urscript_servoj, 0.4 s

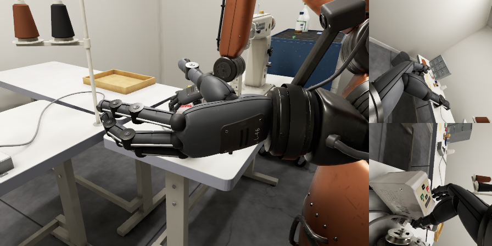R joints 33 31 -23 131 -5 -42 -48, 315 -522 129, -10 -53 -85, 98 -17 -1, 74, tips 13 -4 104, 18 82 105, 3 82 105, -10 83 102. L joints -37 35 -26 140 -8 -74 106, 492 -1 389, 52 -83 17, -84 -47 28, 81, tips 13 10 103, 18 -89 104, 3 -89 105, -11 -90 102. Torso joints 155. Camera 524 257 471, -23 -88 -42, -97 25 1
servoj([0.5688, 0.5333, -0.3992, 2.2797, -0.0879, -0.7344, -0.8314]) # right
rq_move(21) # right
set_thumb([0.013, -0.004, 0.104]) # right
set_index([0.018, 0.082, 0.105]) # right
set_middle([0.003, 0.082, 0.105]) # right
set_ring([-0.010, 0.083, 0.102]) # right
servoj([-0.6400, 0.6054, -0.4541, 2.4350, -0.1473, -1.2944, 1.8519]) # left
rq_move(0) # left
set_thumb([0.013, 0.010, 0.103]) # left
set_index([0.018, -0.089, 0.104]) # left
set_middle([0.003, -0.089, 0.105]) # left
set_ring([-0.011, -0.090, 0.102]) # left
set_torso([0.155])

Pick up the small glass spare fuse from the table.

servoj([0.4520, 0.3351, -0.4489, 2.3393, -0.0002, -0.5901, -0.9280]) # right
set_thumb([0.012, -0.005, 0.104]) # right
set_index([0.017, 0.083, 0.105]) # right
set_middle([0.003, 0.083, 0.105]) # right
